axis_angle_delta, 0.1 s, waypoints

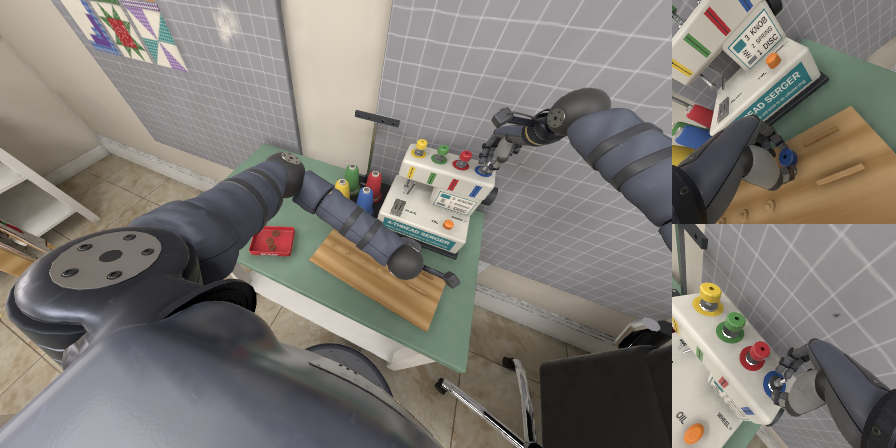R 731 -59 233, -1 0 -100, 91 40 -1, 24, tips 14 27 124, 24 66 125, 6 66 125, -10 42 59, -22 41 53. L 466 17 11, 0 0 -100, -100 -8 0, 12, tips 15 -28 125, 15 -68 126, 6 -43 74, -10 -40 66, -22 -39 60. Base. Head 32 54. Camera 112 38 627, 50 30 -81, 52 -85 0

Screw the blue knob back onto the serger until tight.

right position: 0.1 0.1 0.0; gripper: 2.9; thumb: 0.0 -0.3 0.0; index: 0.0 0.3 0.0; middle: 0.0 0.3 0.0; ring: 0.0 -0.1 0.5; little: 0.1 -0.1 0.4
left position: 0.0 0.0 -0.1; rotation: 0.59 0.47 -0.66 0.4; gripper: 0.7; thumb: 0.0 -0.4 0.0; index: 0.0 0.4 0.0; middle: 0.0 0.0 0.0; ring: 0.0 0.1 -0.1; little: 0.0 0.0 -0.1
base: 0.0 0.0 0.0
head: -0.1 -0.1
